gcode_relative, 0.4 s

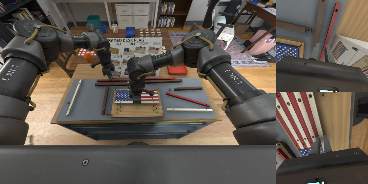R 437 7 55, 2 0 -100, -100 -1 -2, 12. L 629 204 79, 0 0 -100, 100 2 0, 19. Base. Head 0 56. Camera 122 0 637, 56 0 -83, 0 -100 0

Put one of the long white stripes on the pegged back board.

T1 G91 G1 X0.4 Y-0.2 Z-1.8 A-0.1 B0.2 C0.0 S0.0
